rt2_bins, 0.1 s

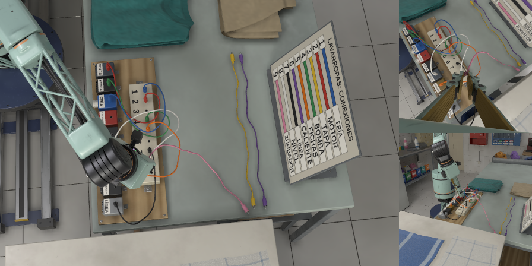R 599 -778 193, 22 26 -94, 76 -65 0, 11. Base. Camera 645 -1233 1686, 7 33 -94, 99 -11 4

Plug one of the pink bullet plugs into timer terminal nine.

0 125 131 118 128 128 128 255 128 128 128
